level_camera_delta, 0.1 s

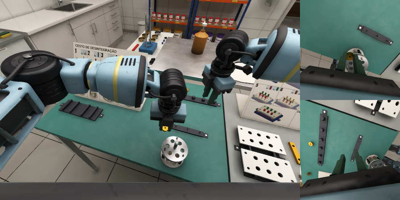R 232 372 358, 1 100 0, 20 0 -98, 30. L 59 433 261, 0 100 1, 99 0 -13, 21. Base. Head 0 47. Camera 561, 0 73 68, 100 0 0

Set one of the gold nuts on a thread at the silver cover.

R500500500 L531482484500500499479 B500500500
